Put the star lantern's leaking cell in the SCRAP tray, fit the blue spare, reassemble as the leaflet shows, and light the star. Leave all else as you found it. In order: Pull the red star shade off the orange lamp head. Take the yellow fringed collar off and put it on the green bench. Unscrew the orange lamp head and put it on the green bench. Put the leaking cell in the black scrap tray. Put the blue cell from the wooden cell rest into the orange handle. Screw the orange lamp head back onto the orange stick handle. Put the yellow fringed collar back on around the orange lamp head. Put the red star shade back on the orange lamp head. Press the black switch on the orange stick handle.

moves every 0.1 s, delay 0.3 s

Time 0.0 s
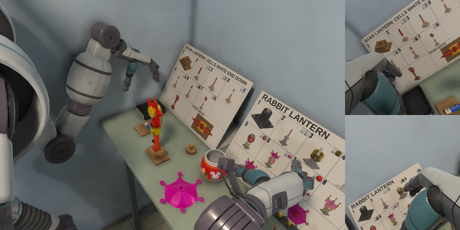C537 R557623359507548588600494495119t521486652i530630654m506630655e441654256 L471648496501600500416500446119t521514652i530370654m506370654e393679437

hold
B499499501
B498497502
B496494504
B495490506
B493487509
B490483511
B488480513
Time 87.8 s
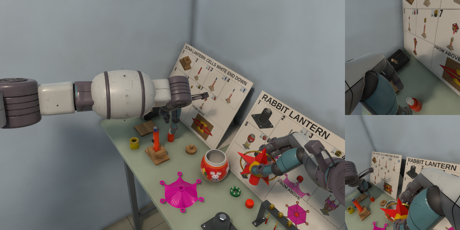C537 R556625366437570533546500589028t522531653i529580654m506580654e574607211 L501671458500600500538500408026t521474653i522410655m509446593e403600392

L502528500
L501524500
L499520500e504506496
L500511500e502501499
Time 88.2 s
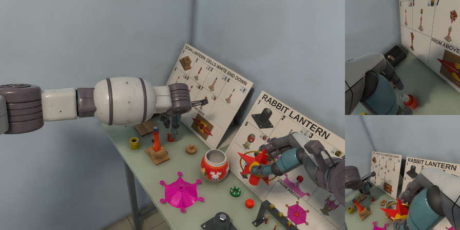C537 R556625366437570533546500589028t522531653i529580654m506580654e574607211 L502681458500600499538499408026t521474653i522410655m509446593e406604389

hold
hold
hold
hold
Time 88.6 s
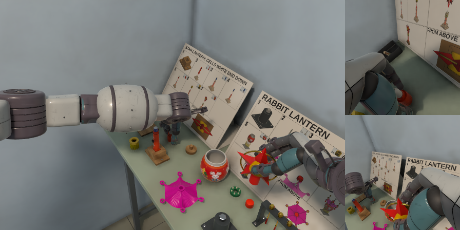C537 R556625366437571533546500589028t522531653i529580654m506580654e574607211 L501686458500600500538499408026t521474653i522410655m509446593e407605388

hold
L499499500
hold
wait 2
Lt500497500i500501500
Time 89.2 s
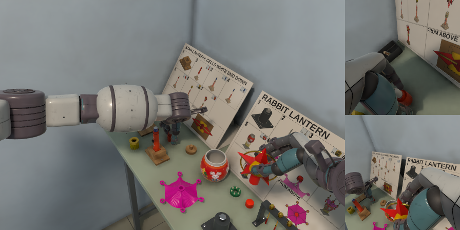C537 R556625366437570533546500589028t522531653i529580654m506580654e574607211 L501686458500600500538500408026t521474653i522410655m509446593e406605388

L500500500500499500500t500494500i500505500
Lt500491500i501508500
Lt500490500i501510500
Lt500494500i501510500
L500500500500499500500t500495499i500505499m500500499
Lt501486496i502513496m500500496
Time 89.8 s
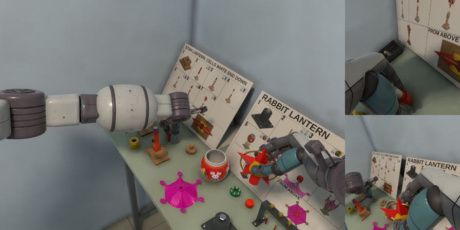C537 R556625366437570533546500589028t522531653i529580654m506580654e574607211 L501686458501600500539499408018t521469653i523414655m509446593e407605388

L500499500t503476492i504521492
L500492500t503476492i504522492m500500496
L500482501t503476492i504523492m500500496
L500471501500497500500i503524492m500500496
